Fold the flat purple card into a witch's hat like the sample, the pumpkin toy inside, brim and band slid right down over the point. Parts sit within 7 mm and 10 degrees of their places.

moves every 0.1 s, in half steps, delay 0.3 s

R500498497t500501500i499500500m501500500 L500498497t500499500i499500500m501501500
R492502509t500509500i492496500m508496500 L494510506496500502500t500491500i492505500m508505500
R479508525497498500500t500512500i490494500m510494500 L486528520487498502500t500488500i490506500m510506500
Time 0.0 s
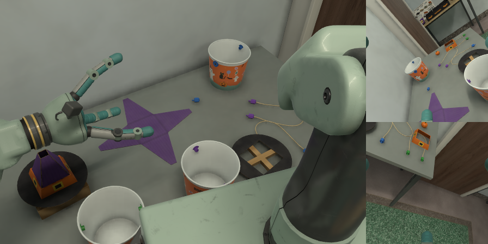C546 R651639365469550581592495539142t500418647i571541647m429541647e641654271 L472617372583508555554512417142t500582647i571459647m429459647e398652287

R463518548496496502500t500511500i491494500m509494500 L474552539476498505500t500489500i490506500m510505500
R451524564493494502500t500507499i491495499m509495499 L465572555468496508500t500492500i491505500m509505500
R443530575492494503500t500506500i491495500m509495500e511516558 L461586565461496510500t500494500i496502500m504502500
R436532580490494502500t500505500i491495500m509495500e513516565 L458594568458494510500t500496500i497502500m503502500
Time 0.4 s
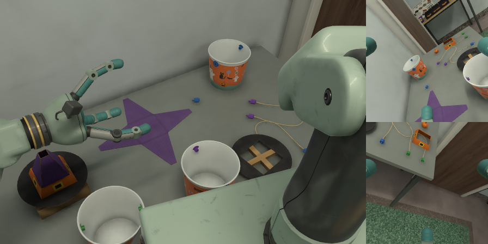C546 R649640367468550580592495539127t500429647i562536647m438536647e641655272 L471619374583510555555510417127t500572647i562464647m438464647e398652288

R427532580490494502500t500506500i490494500m510494500e510516568 L459596569458492510500t500499501i491505501m509505501
R423532576490494502500t500507500i490494500m510494500e510514568 L457596569458492510500t500502500i499501500m501501500
R414530570490494502500t500508500i490494500m510494500 L457596569459490511500t500497500i494504500m506504500
R411528565490494502500t500508500i490494500m510494500 L457596569459488511500t500485500i483510499m517510499
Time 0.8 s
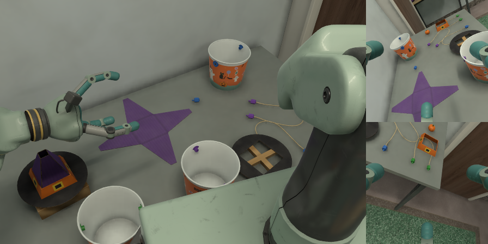C546 R640645380465554577591499542105t500437647i551530647m449530647e643657281 L465634385581526553556494417113t500564647i556468647m444468647e398649292

R405528559490494502500t500508500i490494500m510494500 L458596570459486514500t500499499i503498499m497498499
R402526556492494503500t500508500i490494500m510494500 L458594570459486514500
R400528554492494503500t500509500i489494500m511494500e496512574 L458594570459486514500
R401526552492494503500t500512500i489494500m511494500e494512579 L458594570461484512500
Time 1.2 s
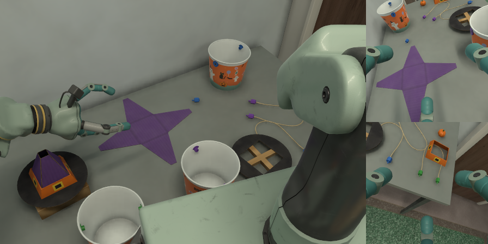C546 R628650390462557573589502545082t500445647i540523647m460523647e645659291 L458649395577540550560481423095t500559647i547473647m453473647e399647301

R402526554490494502500t500512500i489494500m511494500e494508585 L459594566464484512500
R402526554490494502500t500512500i489493500m511493500e494504588 L465590558468484511500
R400526554490494502500t500512500i495497500m505497500e488504591 L474578542478488509500
R401526552490494502500t500513500i495497500m505497500 L486560523
